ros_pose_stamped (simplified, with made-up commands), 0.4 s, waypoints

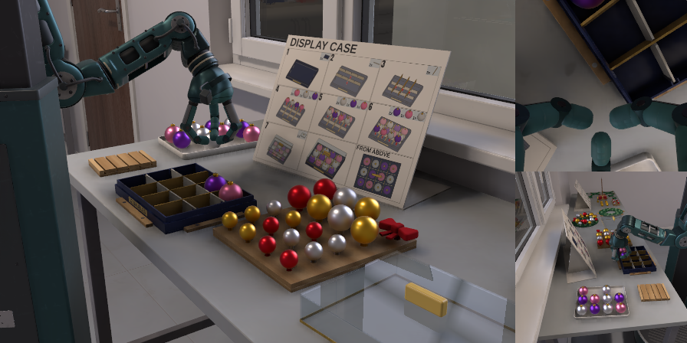R 175 -356 79, 0 0 -100, 56 83 0, 18, tips 0 -17 136, 15 9 136, -15 9 136. Base. Camera -1078 -404 449, 94 -3 -33, -4 -100 -3
pose: {position: {x: 0.1754, y: -0.3563, z: 0.0792}, orientation: {x: -0.292, y: -0.956, z: 0.001, w: 0.002}}
gripper: {position: 0.0183}
thumb: {thumb_x: 0.0000, thumb_y: -0.0173, thumb_z: 0.1364}
index: {index_x: 0.0152, index_y: 0.0088, index_z: 0.1365}
middle: {middle_x: -0.0151, middle_y: 0.0087, middle_z: 0.1363}
base: {forward: 0.0000, left: 0.0000, turn_left: 0.000}

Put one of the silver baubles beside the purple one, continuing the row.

pose: {position: {x: 0.3356, y: -0.3484, z: 0.0794}, orientation: {x: -0.272, y: -0.962, z: -0.001, w: 0.000}}
gripper: {position: 0.0186}
thumb: {thumb_x: 0.0000, thumb_y: -0.0176, thumb_z: 0.1364}
index: {index_x: 0.0153, index_y: 0.0089, index_z: 0.1364}
middle: {middle_x: -0.0152, middle_y: 0.0089, middle_z: 0.1363}
